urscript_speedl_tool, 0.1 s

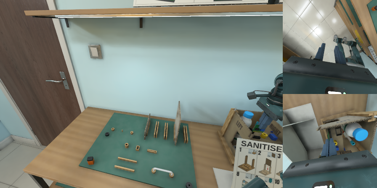R 523 385 391, 1 100 -1, 19 1 98, 1. L -433 245 22, 0 100 0, 91 0 41, 31. Base. Head -24 30. Camera 622, 0 50 87, 100 0 0

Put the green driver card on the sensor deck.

speedl(in_tool([0.000, -0.001, 0.046, 0.00, 0.00, 0.00]), a=5) # right
rq_move(248) # right
speedl(in_tool([0.000, 0.000, 0.000, 0.00, 0.00, 0.00]), a=5) # left
rq_move(184) # left
set_base([0.000, 0.000, 0.00])
set_head([0.00, 0.00])
